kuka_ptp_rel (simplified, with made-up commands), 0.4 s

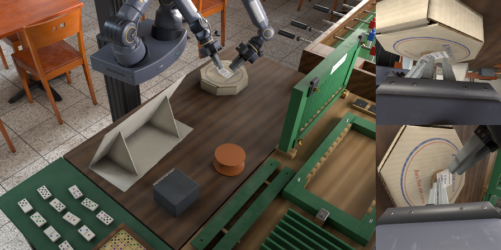R joints -88 78 -36 105 -33 16 21, 386 119 76, 61 -9 -79, 77 -14 62, 0. L joints 7 59 -9 81 25 73 34, 448 141 80, -40 -65 -65, 85 -53 0, 18. Torso joints 575. Base. Camera 1013 -1228 1046, -38 63 -68, 86 51 0

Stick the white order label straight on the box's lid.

R: PTP_REL {A1 0.00, A2 0.81, A3 0.08, A4 -0.35, A5 0.13, A6 -0.22, A7 0.33}
R: GRIP(0.1)
L: PTP_REL {A1 -0.76, A2 1.85, A3 0.84, A4 1.85, A5 0.92, A6 -3.63, A7 -0.41}
